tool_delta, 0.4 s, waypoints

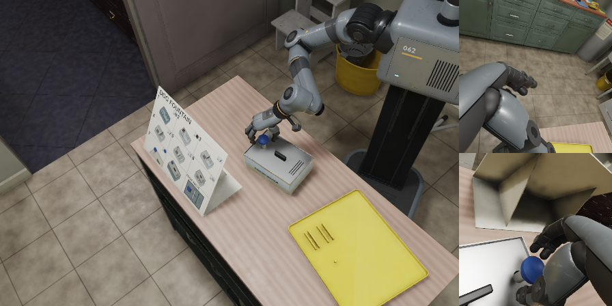R 21 1156 840, -1 100 1, -100 -1 2, 54, tips 17 11 124, 27 81 125, 6 82 124, -13 40 61. L 637 889 483, -74 57 -37, -61 -32 73, 96, tips 17 13 122, 29 -106 123, 6 -107 125, -18 -107 121. Camera 1285, -7 82 56, 100 9 0

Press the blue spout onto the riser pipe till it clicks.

R500501486500500500517t500490500i501511500m500510500r500500505 L500500500500500500500
